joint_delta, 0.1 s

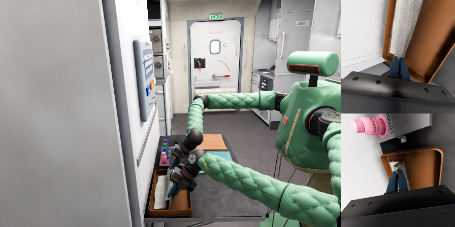R joints 90 14 -95 98 -127 82 -1, 821 156 74, 57 0 -82, -82 1 -57, 4. L joints 82 65 -86 113 57 -66 -36, 823 371 74, 57 -1 -82, -82 1 -57, 5. Torso joints 575. Base. Camera 776 1135 694, 4 -95 -31, -100 -2 -5

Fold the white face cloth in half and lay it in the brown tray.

R493500494511489502513498 L490507497512485505510499 B500500500
